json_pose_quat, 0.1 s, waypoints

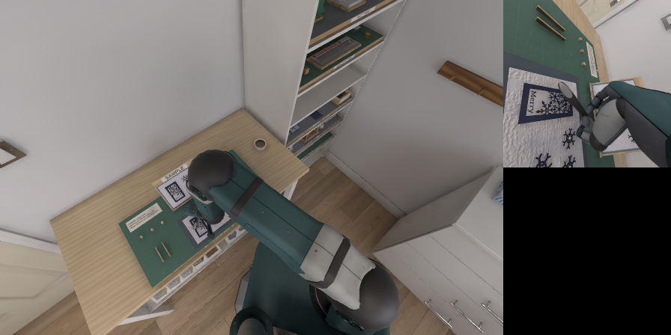R 255 493 52, 36 3 -93, -8 100 0, 0, tips 18 35 106, 19 55 108, 7 45 62. Base. Camera 5 190 971, 49 13 -86, 25 -97 0
{"arm": {"position": [0.255, 0.493, 0.052], "rotation": [0.183, -0.039, 0.982, 0.007], "gripper": 0.000, "thumb": [0.018, 0.035, 0.106], "index": [0.019, 0.055, 0.108], "middle": [0.007, 0.045, 0.062]}, "base": [0.000, 0.000, 0.000]}

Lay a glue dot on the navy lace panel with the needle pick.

{"arm": {"position": [0.251, 0.494, 0.054], "rotation": [0.162, -0.011, 0.987, 0.015], "gripper": 0.001, "thumb": [0.018, 0.040, 0.104], "index": [0.019, 0.049, 0.105], "middle": [0.007, 0.045, 0.063]}}
